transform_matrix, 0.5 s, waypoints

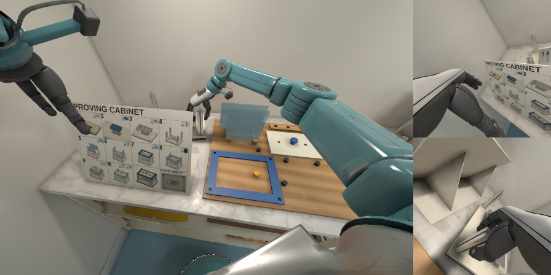R 632 -187 125, 0 0 -100, 32 95 0, 37, tips 15 21 125, 24 72 125, 6 72 125. L 458 140 343, 0 0 -100, -82 -57 0, 96, tips 15 12 123, 21 -106 124, 4 -106 125. Base. Head -22 46. Camera 157 -30 508, 65 -26 -72, -37 -93 0
right matrix: -0.946 0.324 0.000 0.632 0.324 0.946 -0.003 -0.187 -0.001 -0.003 -1.000 0.125; gripper: 0.037; thumb: 0.015 0.021 0.125; index: 0.024 0.072 0.125; middle: 0.006 0.072 0.125
left matrix: 0.573 -0.820 0.002 0.458 -0.820 -0.573 0.001 0.140 0.001 -0.002 -1.000 0.343; gripper: 0.096; thumb: 0.015 0.012 0.123; index: 0.021 -0.106 0.124; middle: 0.004 -0.106 0.125
base: 0.000 0.000 0.000
head: -0.381 0.798

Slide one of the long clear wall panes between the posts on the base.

right matrix: -0.946 0.324 0.000 0.632 0.324 0.946 -0.003 -0.187 -0.001 -0.003 -1.000 0.175; thumb: 0.015 0.020 0.125; index: 0.024 0.073 0.125
